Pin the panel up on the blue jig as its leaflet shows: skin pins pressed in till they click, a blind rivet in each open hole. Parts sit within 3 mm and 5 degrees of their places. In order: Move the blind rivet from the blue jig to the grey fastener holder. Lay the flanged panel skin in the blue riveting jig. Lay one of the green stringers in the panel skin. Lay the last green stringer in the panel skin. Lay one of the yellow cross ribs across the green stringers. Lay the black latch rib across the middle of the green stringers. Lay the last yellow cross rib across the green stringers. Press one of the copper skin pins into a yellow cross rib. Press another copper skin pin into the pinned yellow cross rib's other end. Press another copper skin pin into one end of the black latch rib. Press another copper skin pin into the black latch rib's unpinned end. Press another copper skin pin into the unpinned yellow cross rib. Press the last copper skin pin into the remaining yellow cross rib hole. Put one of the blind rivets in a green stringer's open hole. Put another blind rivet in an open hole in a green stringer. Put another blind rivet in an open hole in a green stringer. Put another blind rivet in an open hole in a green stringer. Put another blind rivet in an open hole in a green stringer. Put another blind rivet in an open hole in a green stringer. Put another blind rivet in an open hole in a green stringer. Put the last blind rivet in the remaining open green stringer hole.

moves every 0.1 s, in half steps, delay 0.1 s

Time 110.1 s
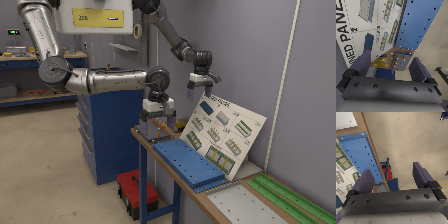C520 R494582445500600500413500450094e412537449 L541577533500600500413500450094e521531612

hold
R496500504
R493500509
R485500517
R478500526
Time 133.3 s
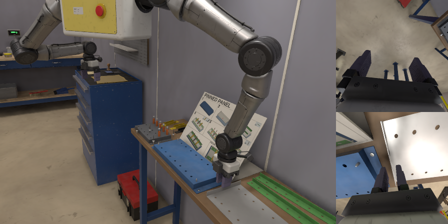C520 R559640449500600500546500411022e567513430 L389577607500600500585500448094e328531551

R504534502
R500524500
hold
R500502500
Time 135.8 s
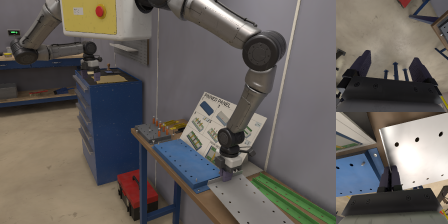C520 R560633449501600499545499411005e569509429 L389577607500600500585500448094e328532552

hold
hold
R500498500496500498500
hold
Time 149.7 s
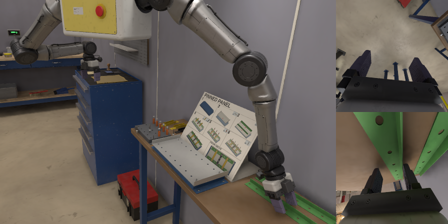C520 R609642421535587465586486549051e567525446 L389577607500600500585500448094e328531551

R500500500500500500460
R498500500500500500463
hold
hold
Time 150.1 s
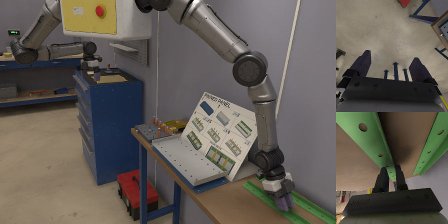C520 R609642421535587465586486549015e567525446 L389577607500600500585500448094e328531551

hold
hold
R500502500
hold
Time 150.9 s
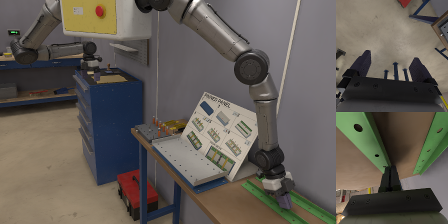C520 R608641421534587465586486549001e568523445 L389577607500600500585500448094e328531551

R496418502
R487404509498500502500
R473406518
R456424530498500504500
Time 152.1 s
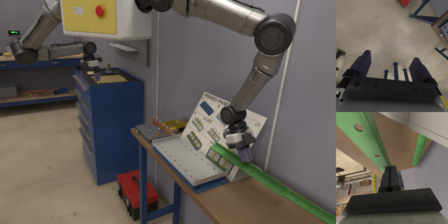C520 R576613451529587461587492548001e578498436 L389577607500600500585500448094e328531552

R440500594498500504500
R440504594498500504500
R442506591498500504500
R442512593498500504500
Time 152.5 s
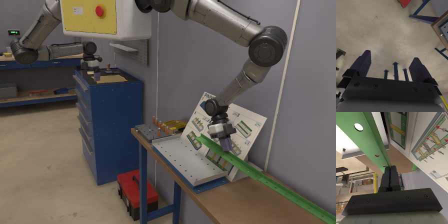C520 R563613471527588460587495549001e578507445 L389577607500600500585500448094e328531552

R442520591498500504500
R441530589498500504500e478564574
R445538587
R451544579498502502500
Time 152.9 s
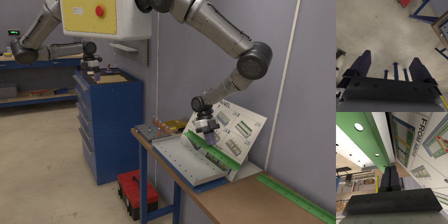C520 R550619491524588459587499549001e574521459 L389577607500600500585500448094e328531552

R457544566
R472534547500500502500
R484522527
R493512511
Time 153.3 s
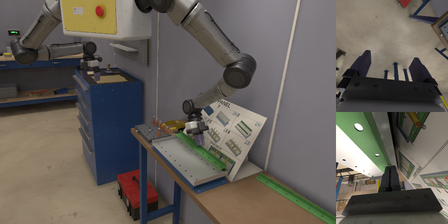C520 R542627504523588458588500548001e567532472 L389577607500600500585500448094e328531552

hold
hold
hold
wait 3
R502504500
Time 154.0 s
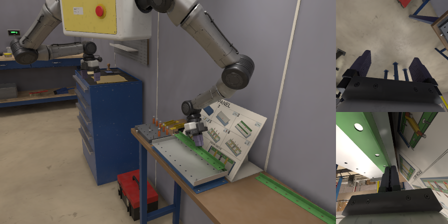C520 R542628505523588458588500548001e566534473 L389577607500600500585500448094e328531551

R502510500
R502516500
R500520500
R500522500
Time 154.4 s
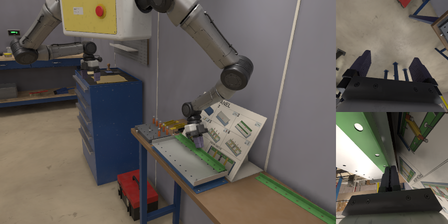C520 R542631505523588458588500548001e565534474 L389577607500600500585500448094e328531551

R500520500
R500514500
R500510500
hold
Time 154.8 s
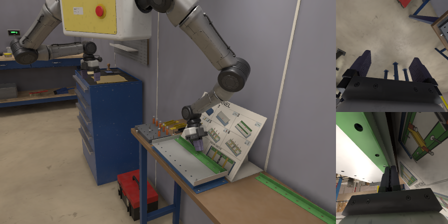C520 R542635505523588458588500548001e563537475 L389577607500600500585500448094e328531551

hold
hold
R500502500500500500511
hold
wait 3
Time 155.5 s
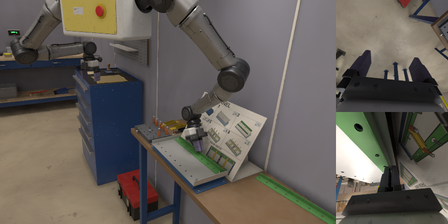C520 R542635505523588458588500548008e562537475 L389577607500600500585500448094e328531551

hold
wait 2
R500488500
R500476500
R500466500
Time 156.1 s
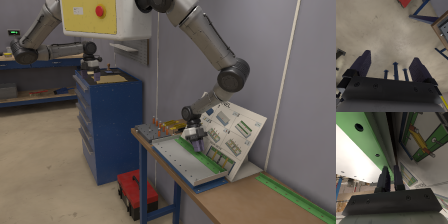C520 R542634505523588458588500548012e563537475 L389577607500600500585500448094e328531551

R500464500502500502500
R500472502508500505500
R500480504517500509500
R498482504523500512500
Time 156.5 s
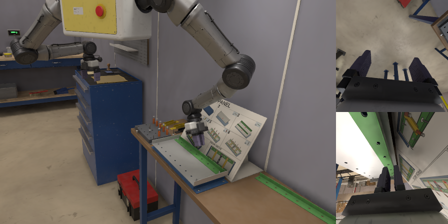C520 R542627505521589461588500548012e566533471 L389577607500600500585500448094e328531551

R496482504527500516500e525466462
R496480504530500518500e525464460
R496480504532500517500e520464456
R496480504529500516500
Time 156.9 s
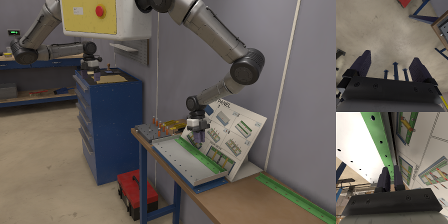C520 R541623506511597479588500548012e571526463 L389577607500600500585500448094e328532551

R498480504525500514500
R498484504517500511500
R500490502510500505500
R498496502
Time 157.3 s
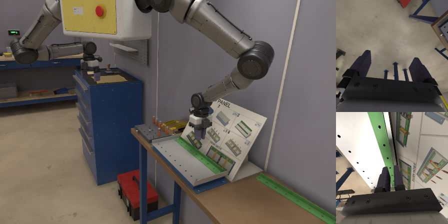C520 R541619507501600497588500548012e574520456 L389577607500600500585500448094e328531551

R500498500502500502500
hold
hold
hold
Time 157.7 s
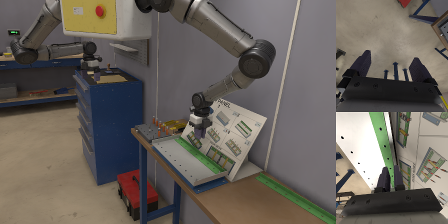C520 R541618507500600500588500548012e574519455 L389577607500600500585500448094e328531551

L500504500
Re504506498 L500512500e500512500
R500498500e506510496 L500520500e500522500
Re507512493 L500526500e500528500
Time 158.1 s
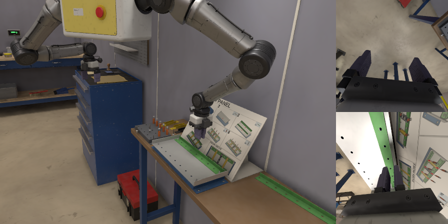C520 R541618507500600500588500548012e575519455 L389579607500600500585500448094e329532551

Re509514491 L500530500e500532500
Re509516491 L500536500e500536500
Re509518491 L500538500e500538500
Re509518491 L500538500e500538500
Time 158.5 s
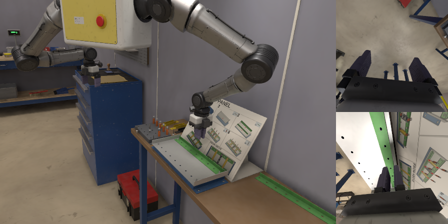C520 R541618507500600500588500548012e577522453 L389586607500600500585500448094e329539551

Re509518491 L500536500e500538500
Re507516493 L500532500e498534500
R500502500e505516494 L500530500e500530500
Re504514496 L500524500e500524500
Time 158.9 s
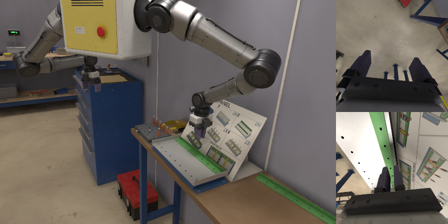C520 R541618507500600500588500548012e578526451 L389594607500600500585500448094e328548551

L500516500e500516500
R500502500 L500508500e500508500
hold
hold
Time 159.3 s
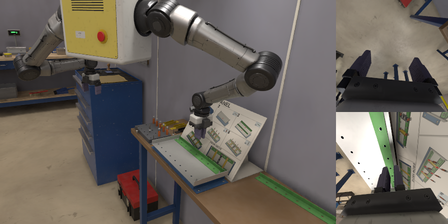C520 R541618507500600500588500548012e579528450 L389597607500600500585500448094e328551551

R500500498
R503502488500500498500
R508502471498500498540
R515504444496500496540
R525504422494500495540
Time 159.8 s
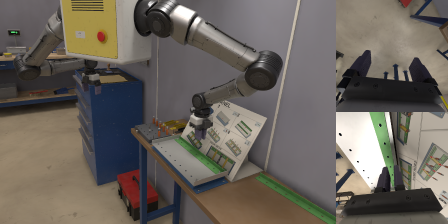C520 R541618504501600499588500548012e579527448 L389597607500600500585500448094e328551551

R530504405494498495540
R533506397491498493540
R535506393489498491540
R537506396489498491539
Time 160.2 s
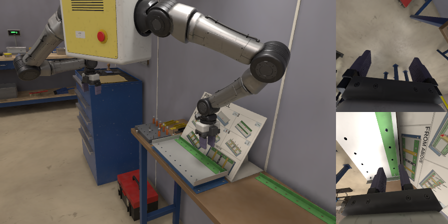C520 R548620484505600494587498549037e579517438 L389597607500600500585500448094e328551551

R548506400489498491500
R558506405489500491500
R571504414489500489500
R582504425489498489500
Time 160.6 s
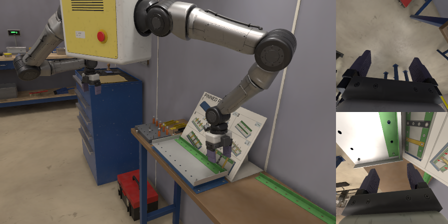C520 R558621462512598486586496550073e578508431 L389597607500600500585500448094e328551551

R591504436487498489500
R596504446487498489500
R601504457489498489500
R605504463489498489500
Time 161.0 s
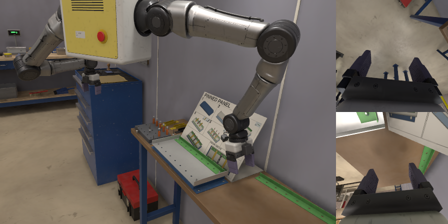C520 R577622448521595478585494552076e578502429 L389597607500600500585500448094e328551551

R605504465489498491500
R605504463489498491500
R603508463491498491500
R602514467491500491500
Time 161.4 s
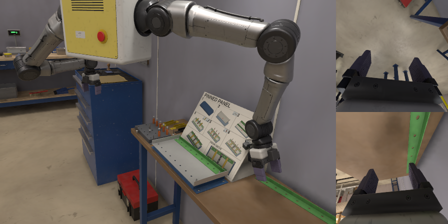C520 R601623439528591470584492554076e579503430 L389597607500600500585500448094e328551551

R594520470493500491500
R582524473493498493500
R557522481e502536522
R531518491498500498500e504526522
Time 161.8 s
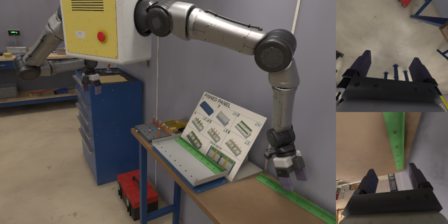C520 R621627432533588466583490555076e579511433 L389597607500600500585500448094e328551551

R514510497e501514510
hold
R500500498
hold
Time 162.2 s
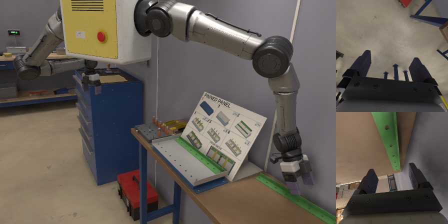C520 R625629431534587465583490555076e579514436 L389597607500600500585500448094e328552551

hold
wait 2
R498512504
R497528508
R493546511
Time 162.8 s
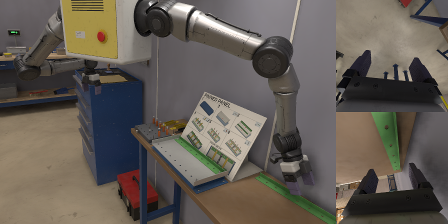C520 R626630431534587465583490555076e579515436 L389597607500600500585500448094e328552551

R495556508
R496550504500498500500
R498534502
R500516500
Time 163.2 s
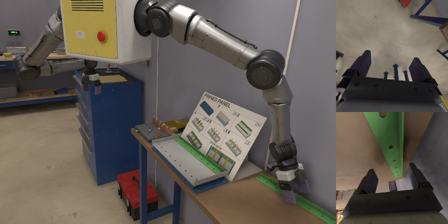C520 R624641433534587465583490555076e577526441 L389597607500600500585500448094e328552551

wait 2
R500498500500500500460
R500500500500500500460
R500500500500500500460
R500500500
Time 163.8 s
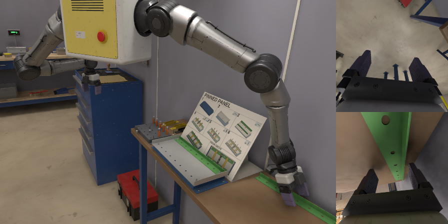C520 R624643433534587465583490556076e576528442 L389597607500600500585500448094e328552551

R500500500500500500460
R500500500500500500460
R500500500500500500460
R500500500500500500460
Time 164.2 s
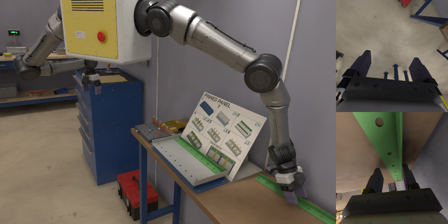C520 R625643433534587465583490556043e576528442 L389597607500600500585500448094e328552551

R500500500500500500461
hold
hold
hold
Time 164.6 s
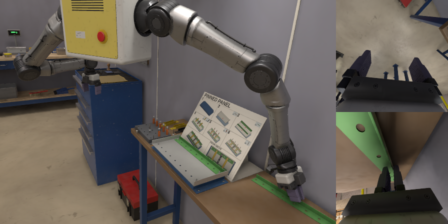C520 R625643433534587465583490556007e576528442 L389597607500600500585500448094e328552551

hold
hold
hold
hold
R500490500
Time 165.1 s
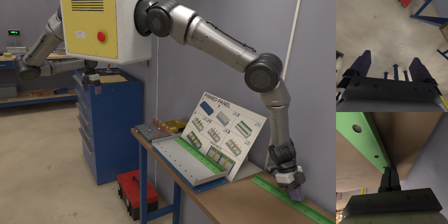C520 R625643433534587465582491556001e576527442 L389597607500600500585500448094e328552551

R498474500
R494450497500496498500
R484432495500488500500
R463434491500478500500
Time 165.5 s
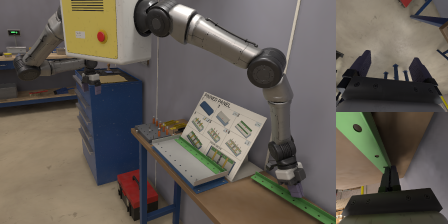C520 R624637433535587465582490557001e578521438 L389597607500600500585500448094e328552551

R443448487498470500500
R429466486498466502500
R427478486500464502500
R427488488500462502500
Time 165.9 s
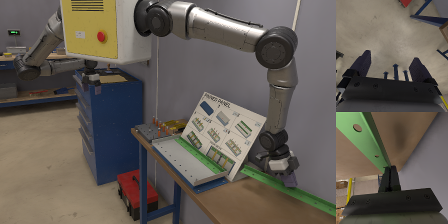C520 R612625431541587472568491573001e578506430 L389597607500600500585500448094e328552551

R429496488500462502500
R431500488500462500500
R435500488498464500500
R437500489498464502500
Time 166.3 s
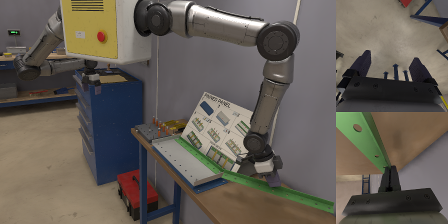C520 R597624428547587485545491589001e577502427 L389597607500600500585500448094e328552551

R439500489498462502500
R439500491500462500500
R439500491500462500500
R441500491498464500500
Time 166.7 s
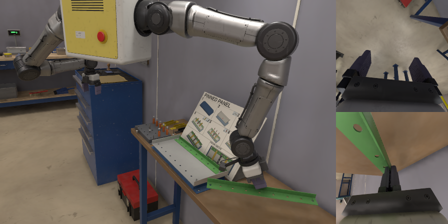C520 R583623426549587498518492598001e576503426 L389597607500600500585500448094e328552551

R441500489498464500500
R441500491498464500500
R443500491498462500500
R443502493500462500500
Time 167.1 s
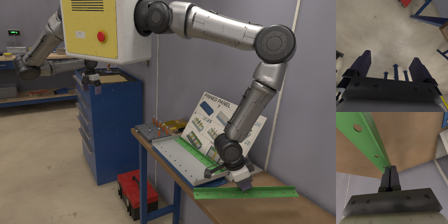C520 R570623424547587510490494599001e575506425 L389597607500600500585500448094e328552551

R443502493500464500500
R441500495498464500500
R442500501498462500500
R442500507500462500500e494524503
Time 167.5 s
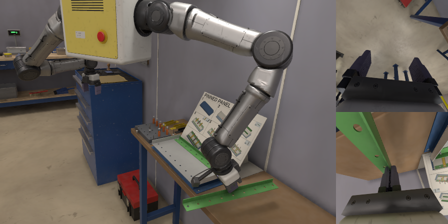C520 R557624422543588523462495592001e573510423 L389597607500600500585500448094e328552551

R443500513500464500500
R446500521498464498500
R448500525498464498500
R451500532500464500500
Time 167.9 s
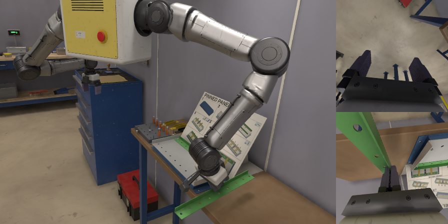C520 R545624425535588533438496578001e572515424 L389597607500600500585500448094e328551551

R455500540500462500500
R460500546500462500500
R462500547500464500500
R468500551498464498500
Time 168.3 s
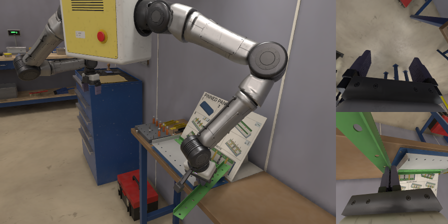C520 R534624434525588541418496557001e571518424 L389597607500600500585500448094e329551551

R471500555500462498500
R473498557500462500500
R475498556500464500500
R475500558500464498500
